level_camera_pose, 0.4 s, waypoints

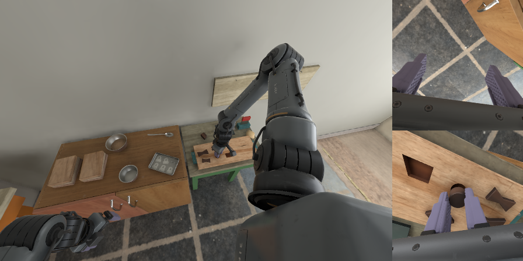R 137 762 403, 0 100 0, -69 0 -73, 25. L -348 652 19, -1 100 6, 60 -4 80, 94. Base. Head -72 53. Camera 829, 0 80 61, 100 0 0
R534690351500600500431500427025 L413663255499600506560496580094 B500500500 E500500

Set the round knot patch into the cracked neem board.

R534692351500600501431501427000
